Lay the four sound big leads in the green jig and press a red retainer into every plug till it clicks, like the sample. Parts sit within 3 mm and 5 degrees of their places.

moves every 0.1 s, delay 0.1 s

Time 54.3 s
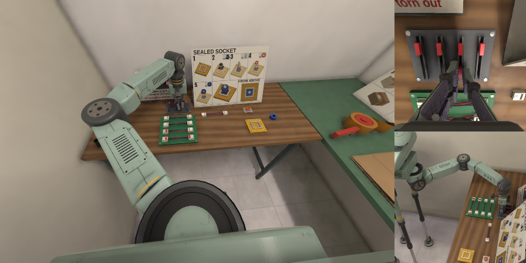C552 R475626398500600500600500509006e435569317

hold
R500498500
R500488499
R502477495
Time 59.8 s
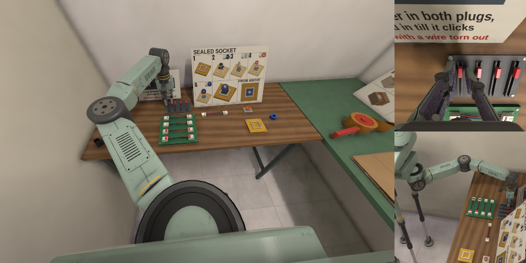C552 R458626407500600500600500509017e438569319

hold
hold
hold
hold
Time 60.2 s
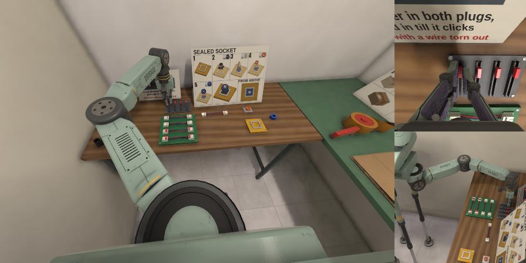C552 R458626407500600500600500509006e437569319

R500499500
R500489499
R500477496
R501474479
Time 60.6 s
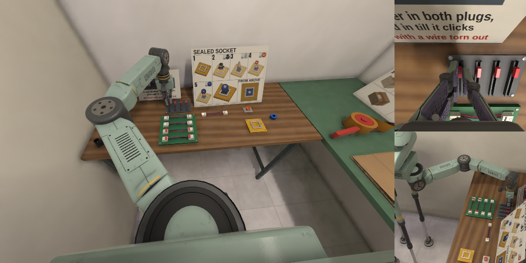C552 R458626407500600500600500509006e437568319

R502480461
R502490447
R503496442
R504501440
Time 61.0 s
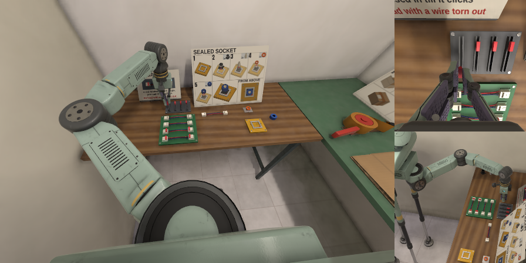C552 R458616394499600502600500509006e428564309

R503503444e475504460
R502508456498500499500e482507469
R502511469e488508478
R502509484e495507491
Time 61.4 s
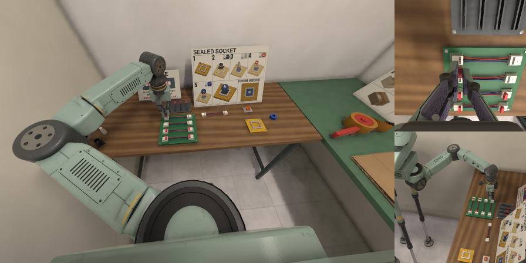C552 R459617372500600502600500509006e417565292

Re498504497
R500501500
hold
hold
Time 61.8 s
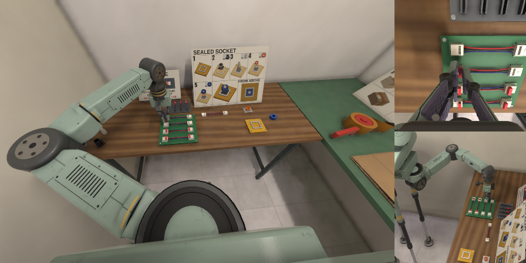C552 R460620368500600500600500509006e415567289

hold
R500502496
R500504492
R500505493
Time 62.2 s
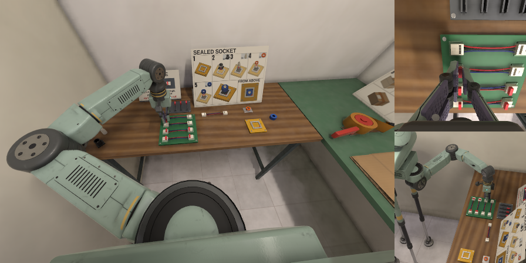C552 R460621367500600500600500509006e415567289

R500505496
R500506499
R500507500
R500507500
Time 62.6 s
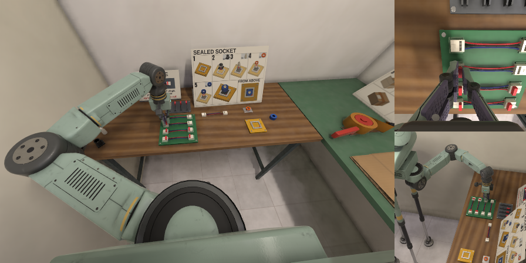C552 R460623365500600500600500509006e414568287

R500510500
R500509500
R500507500
hold
